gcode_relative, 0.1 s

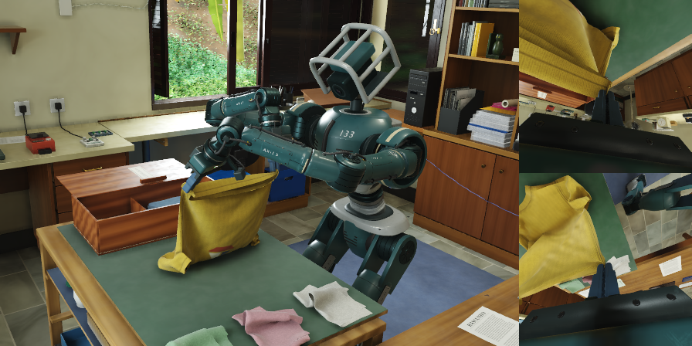R 345 -6 286, 10 35 -93, -97 25 0, 2. L 637 3 281, 29 -52 -81, 90 44 4, 3. Base. Camera 1245 1151 764, -56 -76 -32, -81 58 3

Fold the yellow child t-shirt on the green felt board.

T1 G91 G1 X0.4 Y12.5 Z-12.4 A-0.5 B0.2 C0.9 S0.8
T2 G91 G1 X0.8 Y11.7 Z-12.3 A2.0 B0.6 C-1.1 S3.0
